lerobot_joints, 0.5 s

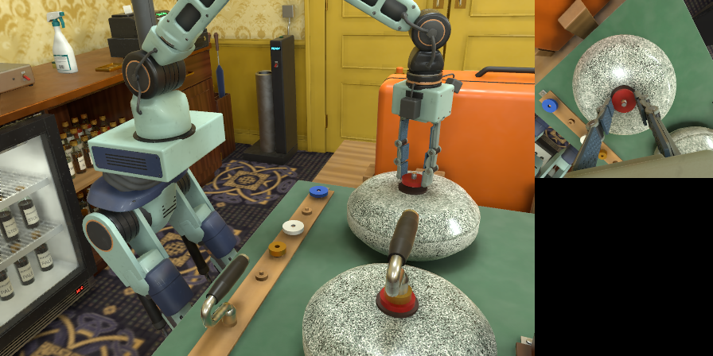R joints 7 44 18 80 -14 59 -54, 610 48 915, 0 0 -100, 92 -38 -1, 43. Torso joints 334. Base. Camera 697 -828 1325, -39 81 -44, 91 41 -6
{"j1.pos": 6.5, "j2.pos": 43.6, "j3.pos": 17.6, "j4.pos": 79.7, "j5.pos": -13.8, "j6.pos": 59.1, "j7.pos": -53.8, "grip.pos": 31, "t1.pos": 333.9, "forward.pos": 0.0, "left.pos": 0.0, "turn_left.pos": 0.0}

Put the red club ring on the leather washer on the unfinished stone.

{"j1.pos": 6.4, "j2.pos": 44.3, "j3.pos": 17.4, "j4.pos": 80.2, "j5.pos": -14.0, "j6.pos": 57.9, "j7.pos": -53.6, "grip.pos": 45, "t1.pos": 334.0, "forward.pos": 0.0, "left.pos": 0.0, "turn_left.pos": 0.0}
